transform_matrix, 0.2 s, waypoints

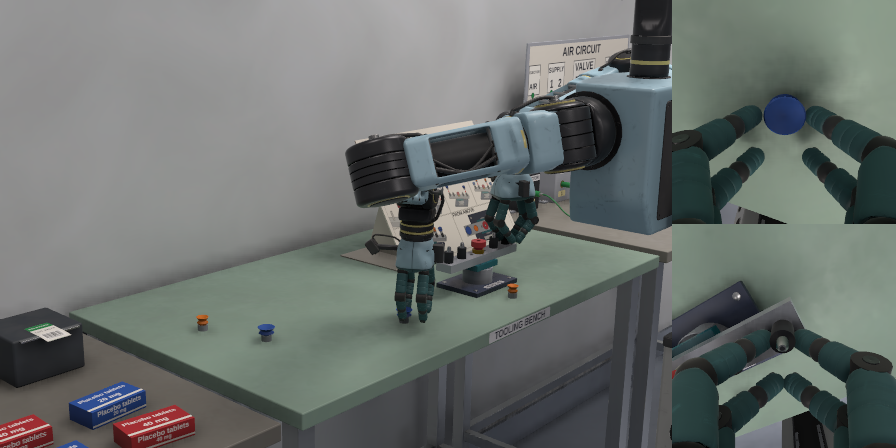R 390 -145 90, 0 0 -100, -46 -89 0, 13, tips 19 -15 131, 19 14 131, -19 7 128, -19 -8 129. L 362 203 26, 0 -1 -100, 48 -88 0, 30, tips 19 23 131, 19 -24 131, -19 -23 131, -19 23 131. Base. Camera -649 1492 602, 66 -71 -25, -73 -68 0
right matrix: 0.886 -0.463 -0.002 0.390 -0.463 -0.886 0.000 -0.145 -0.002 0.001 -1.000 0.090; gripper: 0.013; thumb: 0.019 -0.015 0.131; index: 0.019 0.014 0.131; middle: -0.019 0.007 0.128; ring: -0.019 -0.008 0.129
left matrix: 0.876 0.482 0.000 0.362 0.482 -0.876 -0.006 0.203 -0.003 0.005 -1.000 0.026; gripper: 0.030; thumb: 0.019 0.023 0.131; index: 0.019 -0.024 0.131; middle: -0.019 -0.023 0.131; ring: -0.019 0.023 0.131
base: 0.000 0.000 0.000

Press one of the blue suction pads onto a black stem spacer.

right matrix: 0.887 -0.463 -0.002 0.390 -0.463 -0.887 0.001 -0.144 -0.002 0.001 -1.000 0.089; gripper: 0.017; thumb: 0.019 -0.018 0.131; index: 0.019 0.017 0.131; middle: -0.019 0.011 0.128; ring: -0.019 -0.012 0.129
left gripper: 0.010; thumb: 0.019 0.016 0.131; index: 0.019 -0.016 0.131; middle: -0.019 -0.016 0.131; ring: -0.019 0.016 0.131
